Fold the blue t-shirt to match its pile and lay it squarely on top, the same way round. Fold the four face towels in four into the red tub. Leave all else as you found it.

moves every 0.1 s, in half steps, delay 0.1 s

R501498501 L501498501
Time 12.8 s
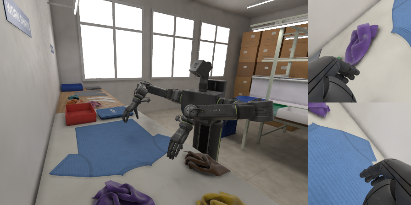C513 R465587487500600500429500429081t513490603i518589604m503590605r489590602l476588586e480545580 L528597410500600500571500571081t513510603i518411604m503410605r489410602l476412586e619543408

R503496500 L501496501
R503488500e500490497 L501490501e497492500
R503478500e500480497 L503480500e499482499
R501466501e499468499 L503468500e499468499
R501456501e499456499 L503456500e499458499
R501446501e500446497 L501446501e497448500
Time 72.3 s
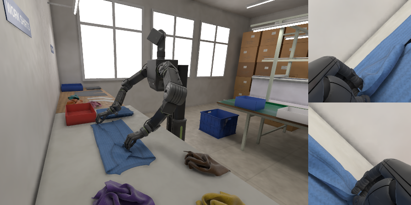C513 R387620550471594484418467454008t513530604i518550605m503550605r490549602l477551592e433544629 L465619455470594486586533539012t513472604i517448605m503448606r489448602l476448592e527529429

R530496518514500474500t500491500i500507500m500507500r500508500l500508500 L519496532511500474500t500507501i500494500m500494500r500493500l500493500
R533496521515500476500t499499500i500501500m500501500r500503500l500504500e480462503 L521498536512500473500t500502500i500498500m500498500r500497500l500496500
R534498522515500476500t499495500i500506500m500506500r500508500l500507500 L523498539512500473500t500507500i500493500m500493500r500492500l500491500
R536498520515500476500t500499500i500502500m500502500r500503500l500503500 L524498542512500473500t500501500i500499500m500499500r500499500l500498500
R536498520514500474500t500493500i500508500m500508500r500508500l500508500 L524498542511500474500t500505500i500495500m500495500r500495500l500494500
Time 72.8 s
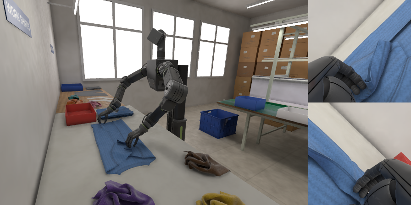C513 R394620554488599494414487451024t512521605i518557605m504557605r490558602l477559592e430537630 L470619463489599494590513541027t512481605i518441605m503441605r489440602l477439592e527527428

R536496520512500476500t500499500i500502500m500502500r500501500l500502500 L523496539512500476500t500501500i500499500m500499500r500499500l500499500
R534486519510500481500t500494500i500506500m500506500r500506500l500506499 L522486538508500483500t500506500i500493500m500493500r500493500l500493500
R530476518t500495500i500505500m500505500r500505500l500505499 L519474532t500505500
R524464515 L518464525
R517456511t500497500l500503500e496470518 L512456517
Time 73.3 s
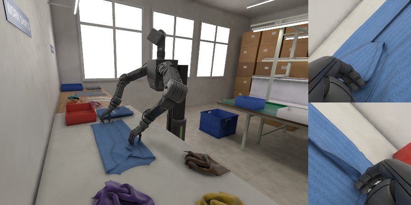C513 R401618557500600500413499451036t512515605i518564605m504564605r489565602l477566591e429532633 L474616469500600499591501541038t512485605i518435605m503435606r489435602l476433592e527526428

R509446505 L507448510
R506442503 L503444506
R503456500 L503456503
R501474501 L501474501
hold
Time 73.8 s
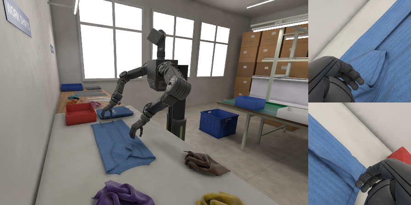C513 R402608558500600500413500451040t512513605i518565605m504566605r489566602l477568592e428527636 L475606471500600499591500541040t512487605i518434605m503434606r489434602l476432592e531521427

hold
hold
R513494466500488500500 L508500491500512500500
R525490430500478500500 L512500481500522500500
R536484399500468500500e470500427 L518500473500530500500
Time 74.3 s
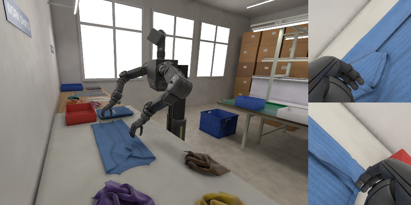C513 R403607554500600500415500447040t512513605i518565605m504566605r489566602l477568592e427527633 L476606470500600499593500537040t512487605i518434605m503434606r489434602l476432592e533520427

R539484390500466500500e469496417 L519500468500534500500
R540484389500466500500e471494411 L521502467500534500500
R539484390500466500500e477496411 L519500468500534500500
R539484390500466500500e481494410 L519500468500534500500
R539484390499464501500e485494408 L518500470500534500500
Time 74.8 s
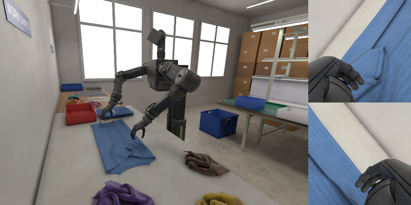C513 R412604529500600501432500427040t512513605i518565605m504566605r489566602l477568592e421526616 L480607462500600500599500512040t512487605i518434605m503434606r489434602l476432592e542512428

R540482389499464501500e488488405 L519500468500534500500
R540482389499464501500e494490403 L519502468500534500500
R540482389500466500500e498486401 L521500470500536500500
R539482390499466499500e504484401 L519502471500536500500
R540484392499466499500e509482398 L519500471500534500500
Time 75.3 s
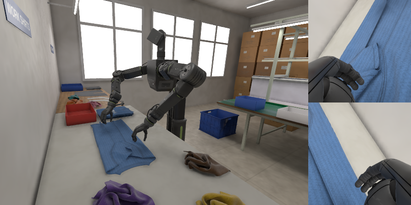C513 R419601508500600501450501413040t512513605i518565605m504566605r489566602l477568592e420523595 L483607456500600500599500489040t512487605i518434605m503434606r489434602l476432592e548506429

R540482392497466500500e515480398 L518500470500534500500
R539484390499466501500 L518500470500534500500
R537484397499468501500 L518500470500532500500
R527486426499476501500 L514500480500524500500
hold
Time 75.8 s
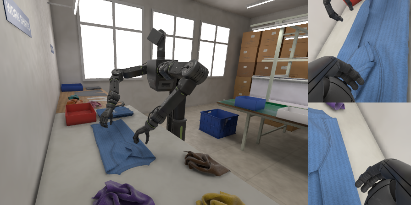C513 R426598486500600501471501404040t512513605i518565605m504566605r489566602l477568592e424520575 L486607450500600500594500467040t512487605i518434605m503434606r489434602l476432592e549503429

hold
R501498501
hold
hold
R502500504 L500500503
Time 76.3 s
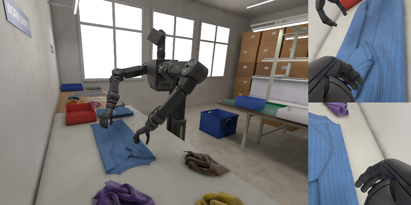C513 R426598485500600500473500404040t512513605i518565605m504566605r489566602l477568592e424519574 L486607450500600500594500465040t512487605i518434605m503434606r489434602l476432592e549503429

R499498507500502500500 L497500506 B500501502
R496498513 L493500507500502500500 B500501505
R493498516 L490498510 B500502506
R493498516500502500500 L490500510 B500502506
R495498514 L492498509500502500500 B500502504
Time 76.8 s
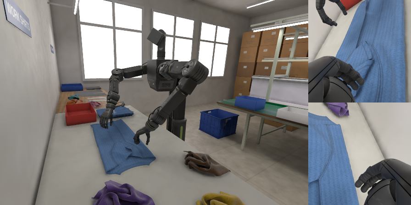C513 R427598485500600500474500403040t512513605i518565605m504566605r489566602l477568592e424519574 L486608450500600500594500465040t512487605i518434605m503434606r489434602l476432592e549503428

R497498509500502500500
hold
hold
hold
hold
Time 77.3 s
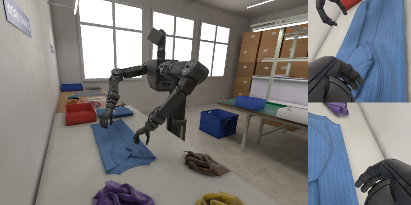C513 R426598485500600500473500404040t512513605i518565605m504566605r489566602l477568592e423519574 L486608450500600500594500465040t512487605i518434605m503434606r489434602l476432592e548503428

L503500500500502500500
L510504493501512501500
L515506484501526501500
L521510478502536504500
L525512474502540504500
L523512473503540503500
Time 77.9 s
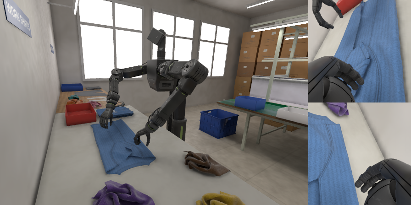C513 R426598485500600500473500404040t512513605i518565605m504566605r489566602l477568592e423519574 L488609447499600501588501452040t512487605i518434605m503434606r489434602l476432592e548504428

L525512471503540503500
L523512473503540503500
L523512473503542503500
L523512473503542503500
L523512473500540503500
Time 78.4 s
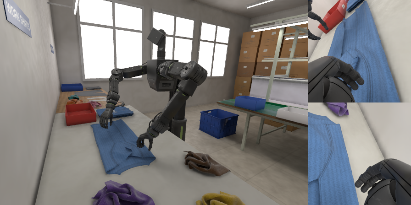C513 R426598485500600500473500404040t512513605i518565605m504566605r489566602l477568592e423519574 L493612440497600504568505427040t512487605i518434605m503434606r489434602l476432592e546506427

L523512473500540503500
L522510474500538503500
L517508483501528501500
hold
L504500498
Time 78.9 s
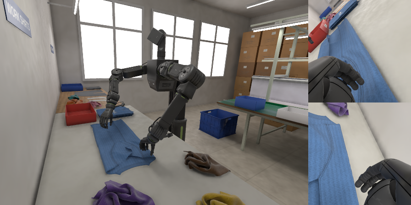C513 R426598485500600500473500404040t512513605i518565605m504566605r489566602l477568592e423519574 L496614436496600506550507414040t512487605i518434605m503434606r489434602l476432592e545510427

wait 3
R502498504 L500498503
R500498506 L499498504 B500500501
R497498509 L494498506500502500500 B500501502
R496498510500502500500 L493498507 B500501504
R496498513 L490500507 B500502505
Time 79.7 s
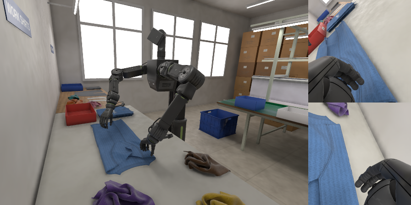C513 R426598485500600500474500404040t512513605i518565605m504566605r489566602l477568592e423519574 L497614435497600506549507413040t512487605i518434605m503434606r489434602l476432592e545511427

R493498516500504500500 L489500509500502500500 B500502506
R492500520 L485498510500504500500 B500502507
R489500523500504500500 L482498513 B500502508
R488500527500504500500 L478498515499506501500 B500503510
R486498529500506500500 L476498516 B500504511
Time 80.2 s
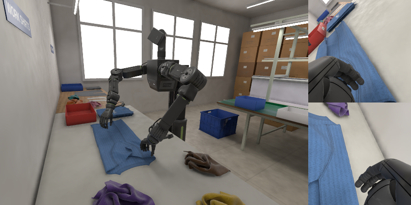C513 R426598484500600500474500403040t512513605i518565605m504566605r489566602l477568592e422519573 L497614435497600506550507413040t512487605i518434605m503434606r489434602l476432592e548512426

R485498530500506500500 L473498516500506500500 B500504512
R482498533500506500500 L472498518500506500500 B500504512
R481498537500506500500 L469498520500508500500 B500504514
R480500541500508500500 L465498522500508500500 B500505515
R478500543500508500500e489496534 L464498523500508500500 B500505516
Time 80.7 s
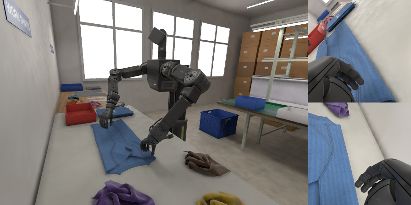C513 R427598484500600500474500403040t512513605i518565605m504566605r489566602l477568592e419520573 L497614435497600506550507413040t512487605i518434605m503434606r489434602l476432592e553515425

R477500544500510500500e489496534 L461498523500508500500 B499505516
R474498547500510500500 L460498525500508500500 B499505518
R474498550500510500500 L457498528500510500500 B500506519
R473498551500510500500 L457498528499510501500 B500506520
R471500553500510500500 L451498528499510501500 B500506520
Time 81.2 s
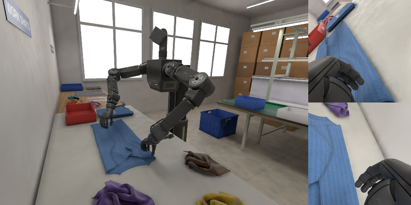C513 R427598484500600500474500403040t512513605i518565605m504566605r489566602l477568592e417519571 L498614435497600506549507413040t512487605i518434605m503434606r489434602l476432592e558520423

R469500556500510500500 L451498528500510500500 B500507521
R469498559500510500500 L448498531500510500500 B500507521
R467498560500512500500e488490553 L448498531500512500500 B499507522
R469498561500512500500e490492554 L447498532499512501500 B499507523
R467498563500512500500 L444498535500512500500 B500508524
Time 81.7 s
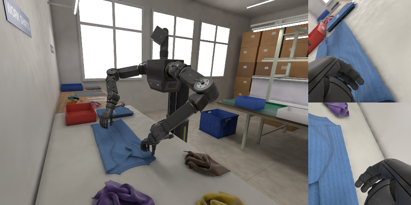C513 R427598484500600500474500403040t512513605i518565605m504566605r489566602l477568592e414519571 L498614435497600506550507413040t512487605i518434605m503434606r489434602l476432592e564525422

R465498563500512500500 L443498534500512500500 B500508524
R463500564500512500500 L441500532500512500500 B500507525
R463500567500512500500 L441498535499512501500 B500507525
R465500569500514500500 L441498538499512501500 B500508525
R465500569500514500500e494490561 L439498538499514501500 B499508525
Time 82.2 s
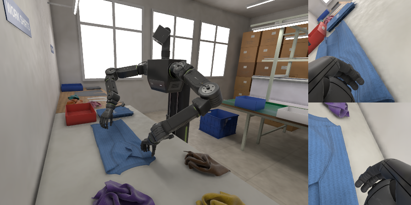C513 R427598484500600500474500403040t512513605i518565605m504566605r489566602l477568592e412518570 L498614435497600506550507414040t512487605i518434605m503434606r489434602l476432592e569531421

R463500567501514501500e496490560 L440498537500514500500 B499508526
R463498567501512501500 L439498535500514500500 B500508526
R462498569500512500500 L439498535500512500500 B500509526
R462500569500514500500 L437498537500512500500 B500508526
R463500570500514500500 L437498537500514500500 B500508527
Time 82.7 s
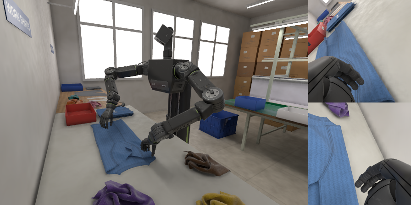C513 R427598483500600500474500403040t512513605i518565605m504566605r489566602l477568592e412517569 L498614434497600506550507414040t512487605i518434605m503434606r489434602l476432592e572536421

R463500570500514500500 L439498538500514503500 B500508527
R462500569501514499500 L439498538500514500500 B499508526
R463498567501512499500e504490562 L440498537500512500500 B499508525
R463498567500512500500e504486562 L440498537500512500500 B500508525
R463498567500512500500 L441498535499512501500 B500508526
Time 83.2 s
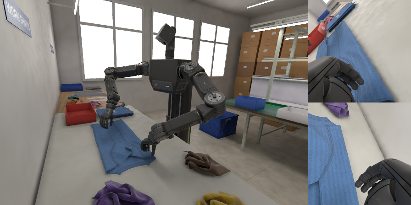C513 R427598484500600500474500403040t512513605i518565605m504566605r489566602l477568592e412516568 L498614435497600506550507414040t512487605i518434605m503434606r489434602l476432592e574541421

R465500566500514500500 L440498534499514501500 B500508526
R465500566501514501500 L440498534499514501500 B499508525
R466498564501514501500 L443498534500512500500 B500508524
R466498564500512500500 L444498535500512500500 B500507523
R466500562500512500500 L447500532500512500500 B500507523
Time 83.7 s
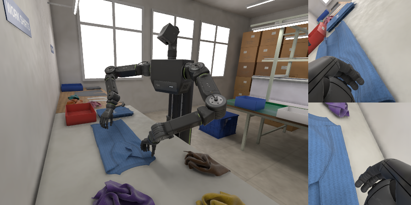C513 R427598484499600500474500404040t512513605i518565605m504566605r489566602l477568592e414514568 L498614435497600506550507413040t512487605i518434605m503434606r489434602l476432592e575544422

R467500560500512500500 L445500531500512500500 B499507523
R469500559500512500500 L448498531499512501500 B499507522
R471498556500510500500 L450498529500510503500 B500507521
R471498553500510500500 L453498529500510503500 B500507520
R471498550501510501500 L454498528500510500500 B500506520
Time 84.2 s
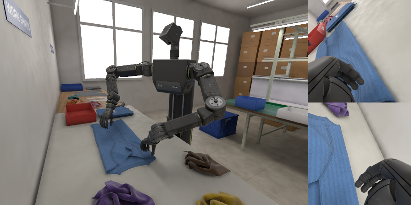C513 R427598484500600500474500404040t512513605i518565605m504566605r489566602l477568592e417513568 L497614435496600506549507413040t512487605i518434605m503434606r489434602l476432592e576546424

R473500549501510501500 L455498526500510500500 B500505519
R476498549500510500500 L458498526500510500500 B500505518
R476500546500510500500 L461498523500508500500 B500506517
R478498543500508500500 L462498522500508500500 B500505516
R481498540500508500500 L466498521500508500500 B500505515
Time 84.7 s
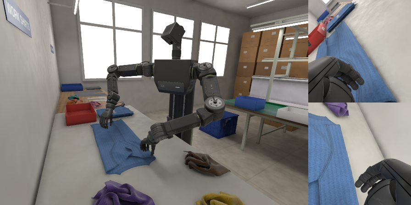C513 R426598484500600500473500404040t512513605i518565605m504566605r489566602l477568592e420512568 L497614435497600506549507413040t512487605i518434605m503434606r489434602l476432592e575547426

R481498537500508500500 L468500519499508501500 B499504514
R482500536 L471500519499506501500 B499504513
R485498533500506500500 L472498518499506501500 B500504512
R485498530500506500500 L475498515500506500500 B500504511
R486498526 L478498512500506500500 B500503510
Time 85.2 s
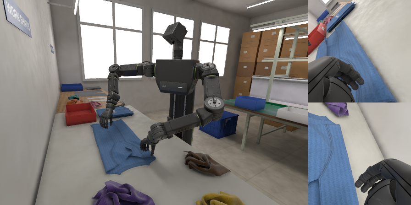C513 R427598485500600500473500404040t512513605i518565605m504566605r489566602l477568592e422511568 L497614435496600506549507413040t512487605i518434605m503434606r489434602l476432592e575547427

R489498523501504501500 L480498512 B500502509
R491500521501504501500 L483498512500504500500 B500502508
R492500517500504500500 L486498512 B500502506
R495498514 L490500507 B500502505
R497498511500502500500 L493498507499502501500 B500501504
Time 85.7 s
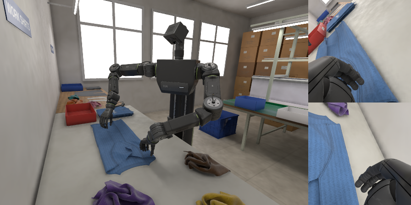C513 R426598485500600500473500404040t512513605i518565605m504566605r489566602l477568592e424510568 L496614435497600506549507413040t512487605i518434605m503434606r489434602l476432592e574548429

R497498509
L499498504 B500501501
hold
hold
R504498501
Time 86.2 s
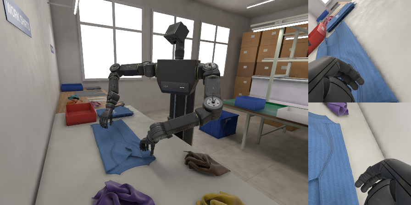C513 R426598485500600500473500404040t512513605i518565605m504566605r489566602l477568592e424510568 L496614436496600506549507413040t512487605i518434605m503434606r489434602l476432592e574548429

hold
hold
R513500460500488500500
R524500420500478500500
R534502389500468500500
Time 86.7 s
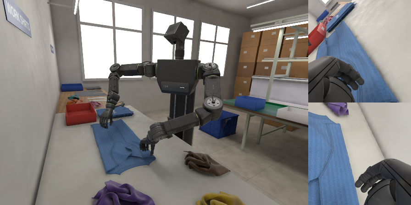C513 R427598483500600500476500403040t512513605i518565605m504566605r489566602l477568592e423511564 L496614436496600506549507413040t512487605i518434605m503434606r489434602l476432592e574548429

R537506380500466500500
R539508382499464501500
R539510385499464501500
R539510390499464501500e493498369
R539512393499464499500e501492366
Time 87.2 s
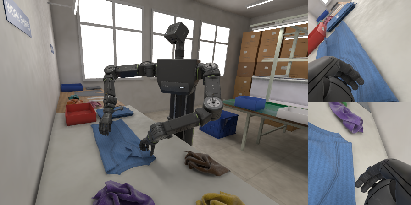C513 R434600457500600501503501400040t512513605i518565605m504566605r489566602l477568592e418513539 L496614436496600506549507413040t512487605i518434605m503434606r489434602l476432592e574548429

R539516396500464500500e511492364
R539518399500464500500e520498372
R538518403499464501500e527506382
R538518406497466500500e532524397
R538522409497470500500e536544410
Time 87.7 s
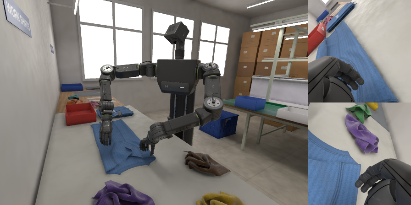C513 R442604436500600501528501404040t512513605i518565605m504566605r489566602l477568592e422513514 L496614435496600506549507413040t512487605i518434605m503434606r489434602l476432592e574547429

R541526411497474500500e539560424
R542532416499478501500
R542538418499480501500
R541544423499480501500
R538544431499480499500
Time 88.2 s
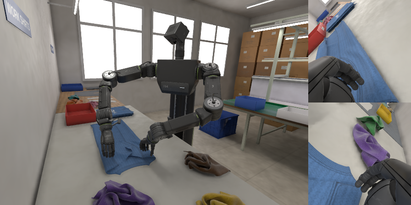C513 R449611418500600500544501410040t512513605i518565605m504566605r489566602l477568592e431526499 L496614436496600506549507413040t512487605i518434605m503434606r489434602l476432592e574548429

R529532453
R516518477
R507506496499498501500
R501500501
hold
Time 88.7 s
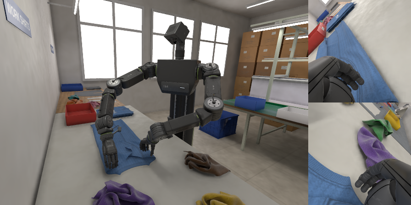C513 R453616412500600500549500413040t512513605i518565605m504566605r489566602l477568592e437533495 L496614436496600506549507413040t512487605i518434605m503434606r489434602l476432592e575548429

hold
R502508504 L503512503
R500516506501500501500 L503526503501500501500
R499524507 L504534504503500500500
R500524506504500501500 L504534504504500501500
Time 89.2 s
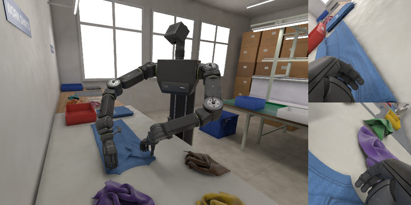C513 R452618412500600500549500413040t512513605i518565605m504566605r489566602l477568592e438535494 L496617436496600506549508413040t512487605i518434605m503434606r489434602l476432592e574549430

R500522506 L503528503
R502518504501500501500 L503524503
R503516503 L501518501
R503512503 L501514501
R501508501
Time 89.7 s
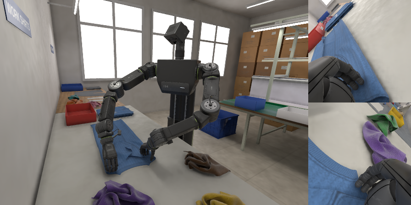C513 R452622413499600502549502413040t512513605i518565605m504566605r489566602l477568592e441538494 L496622436496600508549509413040t512487605i518434605m503434606r489434602l476432592e572551432

Rt501502500i500498500m500497500r500497500l500497500 Lt500498500i500503500m500503500r500503500l500501500
R500504503t501507499i500497500m500498500r500494500l500494500 L502506504t501492499m500502499r500506500l500507500
R500504506t502514497i500493499m500497499 L500506506t501485498i500507499m500504499
R499502507t502521496i500491499m500496499r500496500l500496500 L499506507t502480496i500509499m500505499r500505500
R499502507i500492498m500496499r500497500l500497500 L499504507t501483496i500509498m500505499r500503500l501503500
